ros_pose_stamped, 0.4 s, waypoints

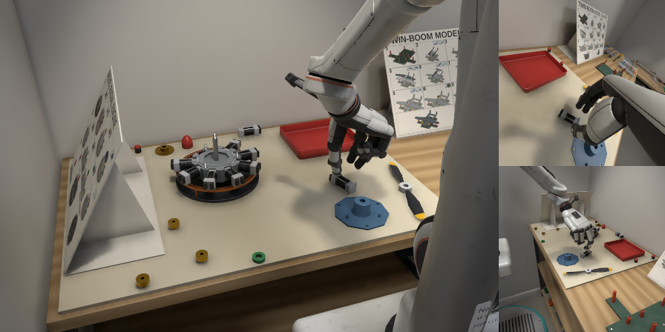R 549 -97 89, 12 4 -99, 34 -94 0, 39, tips 21 37 176, 33 97 178, 9 97 177, -14 57 94, -30 55 84. Base. Camera -248 371 628, 82 -24 -52, -29 -96 -2
pose: {position: {x: 0.5491, y: -0.0967, z: 0.0894}, orientation: {x: -0.983, y: -0.173, z: -0.062, w: 0.010}}
gripper: {position: 0.0388}
thumb: {thumb_x: 0.0210, thumb_y: 0.0365, thumb_z: 0.1761}
index: {index_x: 0.0334, index_y: 0.0967, index_z: 0.1781}
middle: {middle_x: 0.0088, middle_y: 0.0966, middle_z: 0.1775}
ring: {ring_x: -0.0144, ring_y: 0.0570, ring_z: 0.0941}
little: {little_x: -0.0304, little_y: 0.0554, little_z: 0.0844}
base: {forward: 0.0000, left: 0.0000, turn_left: 0.000}

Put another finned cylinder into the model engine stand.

pose: {position: {x: 0.5702, y: -0.0986, z: 0.0637}, orientation: {x: -0.982, y: -0.177, z: -0.062, w: 0.010}}
gripper: {position: 0.0383}
thumb: {thumb_x: 0.0211, thumb_y: 0.0362, thumb_z: 0.1761}
index: {index_x: 0.0334, index_y: 0.0969, index_z: 0.1781}
ring: {ring_x: -0.0144, ring_y: 0.0574, ring_z: 0.0938}
little: {little_x: -0.0300, little_y: 0.0559, little_z: 0.0840}
base: {forward: 0.0000, left: 0.0001, turn_left: 0.000}
